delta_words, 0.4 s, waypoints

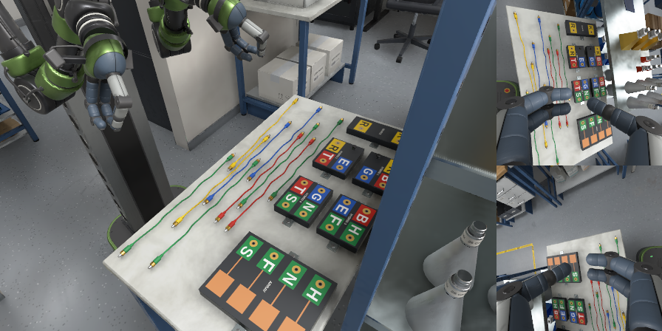R -256 328 453, -3 85 -52, -70 35 62, 19, tips 0 -19 130, 12 17 130, -12 17 130. L -1 327 695, 52 85 1, 58 -35 -74, 20, tips 0 19 129, 12 -18 131, -12 -18 131. Base. Camera 689, -5 69 73, 100 7 0

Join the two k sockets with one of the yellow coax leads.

R right 2 away 2 tipaway 0 open 1t500500500i500500500m500500500 L right 2 away 2 tipaway 0t500500500i500500500m500500500 B575573561
